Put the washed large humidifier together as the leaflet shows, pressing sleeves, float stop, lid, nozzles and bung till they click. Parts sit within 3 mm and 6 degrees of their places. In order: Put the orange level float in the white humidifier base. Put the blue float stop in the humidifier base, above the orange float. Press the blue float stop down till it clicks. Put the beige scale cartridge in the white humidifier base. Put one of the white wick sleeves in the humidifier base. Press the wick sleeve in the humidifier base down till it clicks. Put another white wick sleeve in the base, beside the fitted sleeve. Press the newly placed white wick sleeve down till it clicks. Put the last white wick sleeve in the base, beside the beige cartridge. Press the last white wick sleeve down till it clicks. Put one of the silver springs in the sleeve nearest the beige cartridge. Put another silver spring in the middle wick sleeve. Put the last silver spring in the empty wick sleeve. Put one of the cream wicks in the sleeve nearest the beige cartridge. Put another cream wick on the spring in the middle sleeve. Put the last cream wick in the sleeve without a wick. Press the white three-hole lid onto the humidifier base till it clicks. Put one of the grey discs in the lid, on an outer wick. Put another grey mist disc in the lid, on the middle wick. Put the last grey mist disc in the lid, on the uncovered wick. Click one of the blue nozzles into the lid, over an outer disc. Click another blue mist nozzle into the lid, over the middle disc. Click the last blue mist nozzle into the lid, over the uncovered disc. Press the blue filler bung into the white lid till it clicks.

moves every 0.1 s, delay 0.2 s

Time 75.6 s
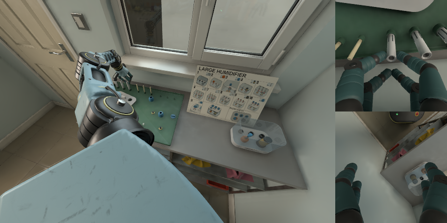C552 R605564245500600500442500581112t519434631i519566631m481566631r481434631e593511169 L425628426513594530409500541014t519515631i519485631m481494632r481508631e433553338 E554552

hold
Lt500492497r500488494
hold
hold
hold
L500489498
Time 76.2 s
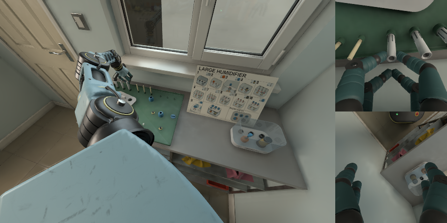C552 R605564245500600500442500581112t519434631i519566631m481566631r481434631e593511169 L425628426513594530409500541010t519514630i519487631m481496630r481507630e433553338 E554552

L500478497
L498464494
L496454489
L494444483e472471478
L496439478
L507441473500502500500
